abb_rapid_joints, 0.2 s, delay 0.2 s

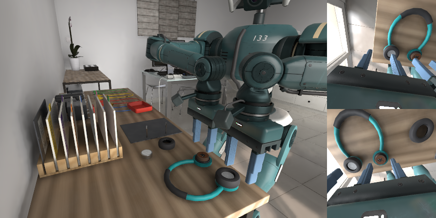R joints 92 -1 -99 83 -87 81 -84, 413 88 846, 0 0 -100, -21 -98 0, 52. L joints 83 50 -84 104 -94 91 -143, 456 224 861, 0 -1 -100, -29 -96 1, 52. Torso joints 316. Base. Camera 790 375 1105, -59 -74 -33, -78 62 2
T_ROB_R: MoveAbsJ [91.9,-0.6,-98.8,83.4,-87.1,81.4,-84.1], vmax, fine, tool0;
T_ROB_R: g_MoveTo 51.7;
T_ROB_L: MoveAbsJ [82.6,50.3,-84.4,104.1,-94.4,90.7,-143.0], vmax, fine, tool0;
T_ROB_L: g_MoveTo 52.3;
Set_torso [315.6];
Set_base [0.0,0.0,0.0];

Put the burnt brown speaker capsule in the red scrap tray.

T_ROB_R: MoveAbsJ [91.0,-1.2,-99.4,82.7,-88.0,80.5,-84.1], vmax, fine, tool0;
Set_base [0.2,0.0,0.0];
